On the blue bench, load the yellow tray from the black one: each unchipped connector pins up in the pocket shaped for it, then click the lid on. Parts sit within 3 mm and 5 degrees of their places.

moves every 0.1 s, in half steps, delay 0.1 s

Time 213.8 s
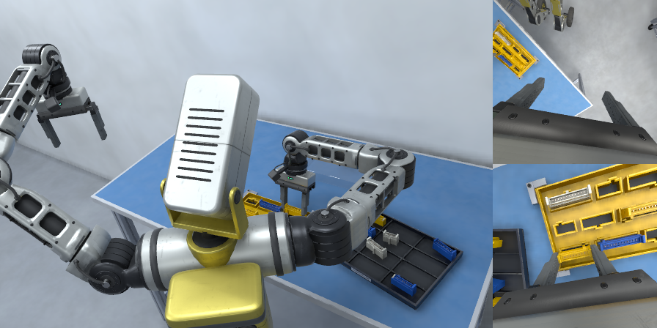C535 R502724495485597479419500558058e566669462 L378627475500600500400500496110e359606414

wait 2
R500506500
R502514499
R502520499
R500518500
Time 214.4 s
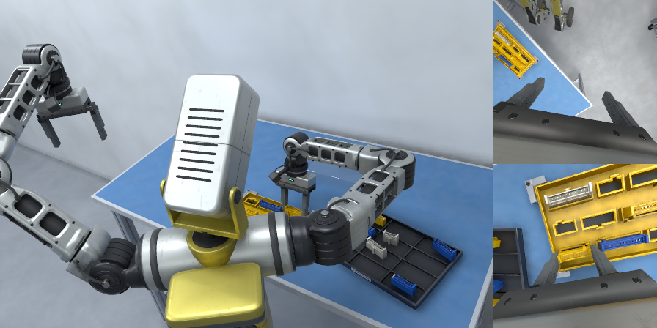C535 R502726495485597479419500558058e566670462 L378627475500600500400500496110e359606414

R500516500
R500514500
hold
hold
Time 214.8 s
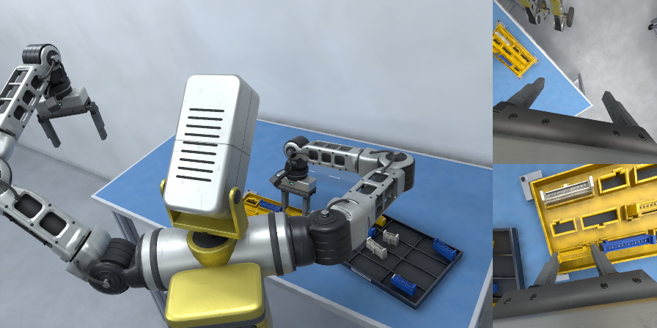C535 R502728495485597480419500558058e566671462 L378627475500600500400500496110e359606414

R500502500498500501500
hold
hold
R500502500500500500510
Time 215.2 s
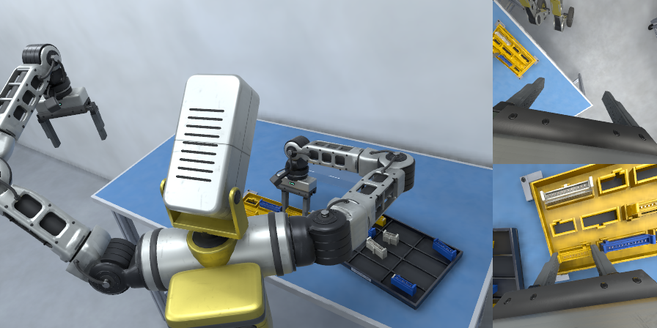C535 R502728495485597479419500558058e566672462 L378627475500600500400500496110e359606414

R500502500500500500507
hold
hold
R500496500
R503474501
